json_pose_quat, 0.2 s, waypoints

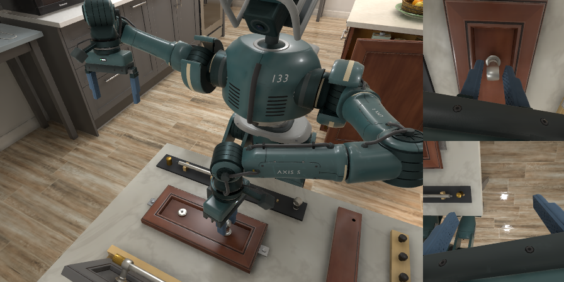R 335 -326 238, 13 4 -99, 24 -97 -1, 110. L 447 64 50, 0 0 -100, 98 -17 0, 29. Base. Camera 785 215 627, -67 -37 -65, -47 88 -2
{"right": {"position": [0.335, -0.326, 0.238], "rotation": [0.012, -0.990, -0.120, -0.066], "gripper": 0.110}, "left": {"position": [0.447, 0.064, 0.050], "rotation": [0.002, -0.766, -0.642, 0.001], "gripper": 0.029}, "base": [0.000, 0.000, 0.000]}

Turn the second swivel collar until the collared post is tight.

{"right": {"position": [0.335, -0.325, 0.238]}, "left": {"rotation": [0.002, -0.738, -0.675, 0.001], "gripper": 0.009}}
